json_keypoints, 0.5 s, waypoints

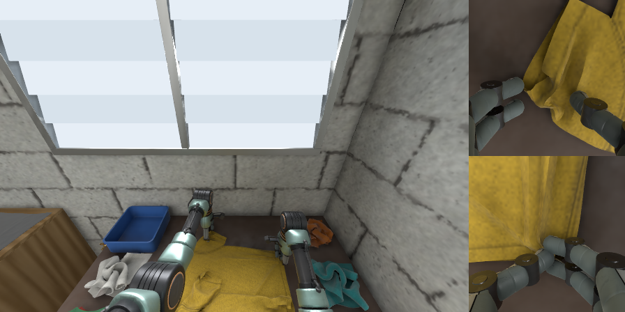R 530 -194 24, 6 3 -100, 100 0 6, 0, tips 0 -2 141, 12 5 145, -12 5 144. L 639 124 24, 2 -2 -100, -100 0 -2, 43, tips 0 30 146, 12 -29 147, -12 -29 147. Base. Head 0 28. Camera 146 0 712, 88 0 -47, 0 -100 0
{"right": {"points": [522.2, -198.4, 143.9, 519.5, -194.2, 23.6, 539.5, -194.2, 24.8], "thumb": [0.0, -2.1, 140.7], "index": [11.5, 5.1, 144.5], "middle": [-11.5, 5.1, 144.2]}, "left": {"points": [636.6, 126.3, 143.5, 608.1, 124.2, 22.7, 670.9, 124.1, 24.3], "thumb": [0.0, 30.5, 145.8], "index": [11.5, -29.5, 146.9], "middle": [-11.5, -29.5, 146.6]}, "base": [0.0, 0.0, 0.000], "head": [0.001, 0.487]}

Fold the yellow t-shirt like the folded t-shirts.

{"right": {"points": [522.1, -198.4, 143.9, 519.5, -194.3, 23.5, 539.5, -194.3, 24.8], "thumb": [0.0, 16.4, 128.3], "index": [11.5, -14.2, 134.2], "middle": [-11.5, -13.7, 134.1]}, "left": {"points": [637.3, 125.7, 135.7, 608.8, 123.7, 15.0, 671.6, 123.5, 16.5], "thumb": [0.0, 30.5, 145.9], "index": [11.5, -29.0, 147.0], "middle": [-11.5, -29.6, 146.5]}, "head": [0.001, 0.490]}
